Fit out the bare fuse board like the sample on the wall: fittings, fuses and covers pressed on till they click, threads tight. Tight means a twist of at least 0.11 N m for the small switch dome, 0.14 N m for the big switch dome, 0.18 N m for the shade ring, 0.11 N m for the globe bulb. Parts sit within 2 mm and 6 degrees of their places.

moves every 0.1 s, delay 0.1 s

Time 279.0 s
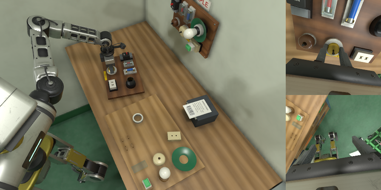C555 R462655248500600500478500402110e407613203 L453726449500600500523500403035e389642435

L500505500
L500505500500499500500
L500506500500493500500e500504501
L500506500500486500500
L500506500499482500500
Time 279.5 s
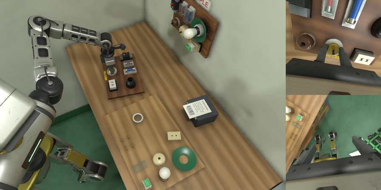C555 R462655247500600500478500402110e407613203 L453727449500600501530501405035e389643435

L500506500499481500500
L500506500500481500500
L500506500500482500500
L500506500499482500500
L500507500499481500500e502503501
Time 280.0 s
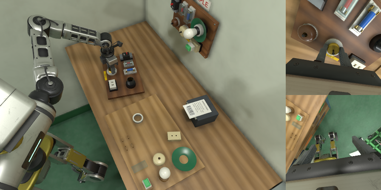C555 R462655247500600500478500402110e407613203 L453726449500600500560500420035e389641435

L500507500500481500500e502503501
L500507500500482501500e502500501
L500507500499482500500e503500501
L500507500499483500500e503501501
L500507500500489500500
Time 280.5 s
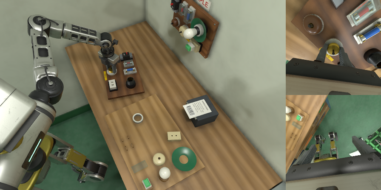C555 R462655247500600500478500402110e407613203 L453726449501600500583500445035e389641435

hold
hold
L500507500499492501500
L500507500499484501500
L500507500500482500500
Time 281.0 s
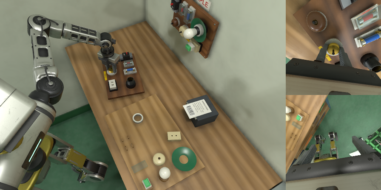C555 R462655247500600500478500402110e407613203 L453726449500600500589500454035e389641435

L500506500500482500500
L500506500500482500500
L500506500500482500500e502502501
L500506500500482500500e501503501
L500506500499482500500
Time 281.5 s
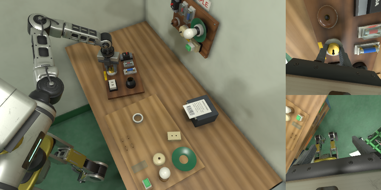C555 R462655247500600500478500402110e407613203 L453727449500600501600500490035e390640435

L500505500499482500500
L501503500500482500500
L500501500500482500500
L500501500500482500500
L500502500
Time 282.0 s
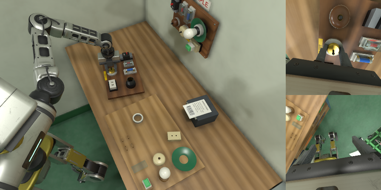C555 R462655247500600500478500402110e407613203 L453728449500600500597500523036e391639435

L500502500500499500500
L500504500
L500506500
L500508500
L500510500
